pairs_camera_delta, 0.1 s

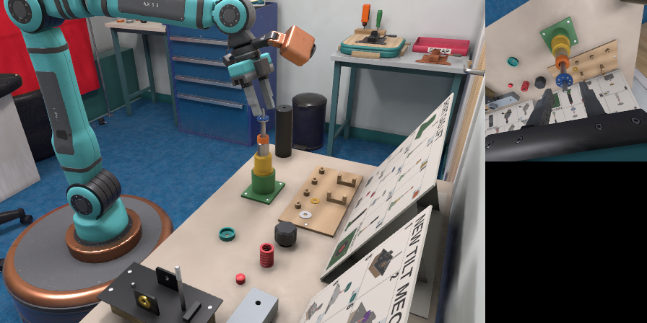R 51 -133 952, 31 91 26, 63 -40 66, 45. Camera 606, -3 -87 -50

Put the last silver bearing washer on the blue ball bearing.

position x=+12 y=-9 z=-22 rotation rx=+0.4 ry=+0.9 rz=+0.9
